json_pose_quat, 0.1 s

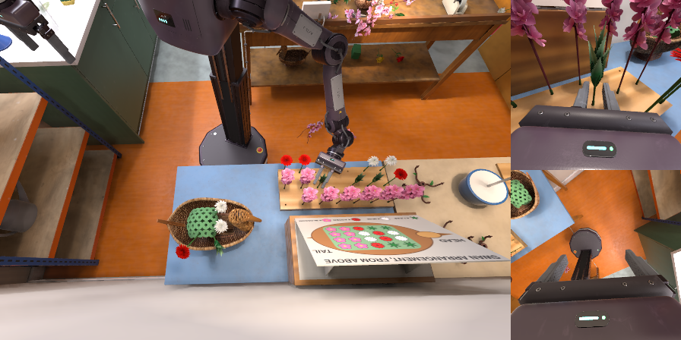R 401 -191 537, 0 -1 -100, 0 -100 1, 110. L 276 599 49, 94 -12 -31, -13 -99 -3, 24. Base. Camera 659 493 960, -34 -16 -92, -39 92 -2
{"right": {"position": [0.401, -0.191, 0.537], "rotation": [0.003, 1.000, 0.000, 0.001], "gripper": 0.110}, "left": {"position": [0.276, 0.599, 0.049], "rotation": [0.029, 0.807, -0.061, 0.587], "gripper": 0.024}, "base": [0.000, 0.000, 0.000]}

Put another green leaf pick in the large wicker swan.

{"left": {"rotation": [0.028, 0.807, -0.061, 0.587], "gripper": 0.003}}
